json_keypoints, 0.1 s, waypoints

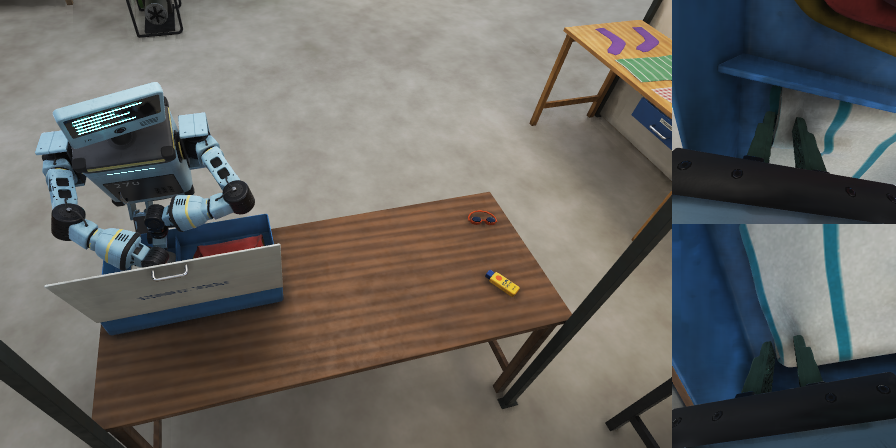R 568 41 63, 10 -12 -99, -100 0 -10, 24. L 346 43 64, -2 -12 -99, 100 -1 -2, 22. Base. Camera 1553 394 1488, -63 18 -75, 25 97 3
{"right": {"points": [555.8, 56.0, 181.0, 589.4, 41.0, 64.7, 545.8, 41.1, 60.4]}, "left": {"points": [348.2, 57.6, 183.6, 366.8, 42.9, 64.1, 324.5, 43.3, 64.9]}, "base": [0.0, 0.0, 0.000]}

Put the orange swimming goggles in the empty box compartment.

{"right": {"points": [554.8, 53.8, 181.5, 590.3, 40.8, 65.5, 546.8, 40.8, 60.5]}, "left": {"points": [347.4, 56.4, 184.3, 365.1, 43.7, 64.4, 322.7, 44.0, 65.6]}, "base": [-0.1, 0.4, 0.000]}
